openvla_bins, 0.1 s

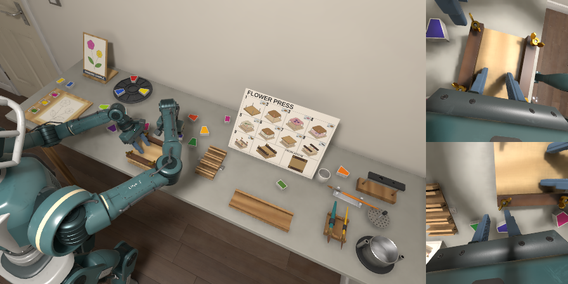R -188 -13 1229, -3 62 78, -96 -23 15, 32. L -318 25 1223, 40 72 57, -44 69 -57, 40. Base. Camera 1046, 4 -62 -78

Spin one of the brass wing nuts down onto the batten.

128 128 128 128 128 128 74 128 128 128 128 128 128 92 128 128 128
